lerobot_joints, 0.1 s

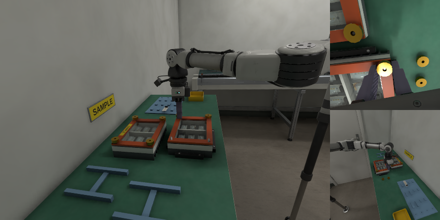R joints -34 80 86 85 -79 -94 -43, 810 -84 67, 0 1 -100, -13 -99 -1, 25. Torso joints 678. Base. Camera 865 578 346, 0 -93 -36, -100 2 -6
{"j1.pos": -33.8, "j2.pos": 79.9, "j3.pos": 85.9, "j4.pos": 84.8, "j5.pos": -79.3, "j6.pos": -93.7, "j7.pos": -42.9, "grip.pos": 22, "t1.pos": 677.9, "forward.pos": 0.0, "left.pos": 0.0, "turn_left.pos": 0.0}

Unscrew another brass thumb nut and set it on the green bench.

{"j1.pos": -33.9, "j2.pos": 78.7, "j3.pos": 84.6, "j4.pos": 85.2, "j5.pos": -78.0, "j6.pos": -94.6, "j7.pos": -70.3, "grip.pos": 0, "t1.pos": 677.6, "forward.pos": 0.2, "left.pos": 0.0, "turn_left.pos": 0.0}
